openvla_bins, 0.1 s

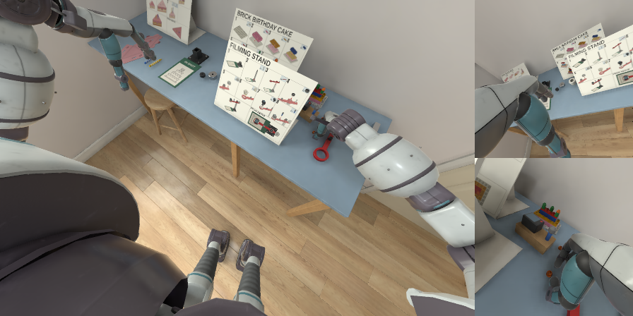R 390 -128 776, -7 36 93, 54 -77 34, 12, tips 24 36 133, 26 81 135, 8 54 93. L -306 -274 485, 0 41 91, -31 87 -39, 119, tips 21 14 152, 30 -130 154, 6 -130 154. Base. Camera 678, 0 -41 -91

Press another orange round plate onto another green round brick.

127 126 131 128 128 128 26 128 128 128 128 128 128 128 128 128 128 128 128 128 128 128 255 128 128 128 128 128 128 128 128 128 128 128 128
